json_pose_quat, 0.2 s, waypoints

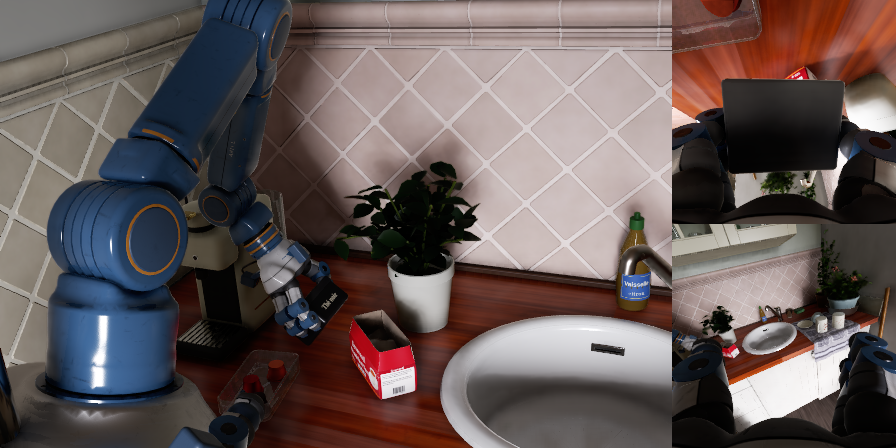R 398 -91 385, 34 94 -7, 90 -35 -25, 115, tips 0 -72 116, 15 70 117, -15 70 117. L 48 560 124, 56 12 -82, -9 99 8, 80, tips 0 51 116, 15 -51 117, -15 -53 117. Camera 625 -460 740, -43 82 -38, 90 43 -8
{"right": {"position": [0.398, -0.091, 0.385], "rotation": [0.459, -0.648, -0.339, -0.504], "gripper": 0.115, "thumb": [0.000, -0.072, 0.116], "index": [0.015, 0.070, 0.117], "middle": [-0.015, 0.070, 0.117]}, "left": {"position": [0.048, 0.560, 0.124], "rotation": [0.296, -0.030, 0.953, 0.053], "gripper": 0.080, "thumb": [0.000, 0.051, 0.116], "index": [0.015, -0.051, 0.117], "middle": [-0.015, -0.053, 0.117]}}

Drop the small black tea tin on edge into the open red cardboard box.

{"right": {"position": [0.397, -0.091, 0.385]}, "left": {"position": [0.073, 0.555, 0.137], "rotation": [0.358, -0.157, 0.916, 0.084], "gripper": 0.066, "thumb": [0.000, 0.037, 0.115], "index": [0.015, -0.040, 0.117], "middle": [-0.015, -0.040, 0.117]}}
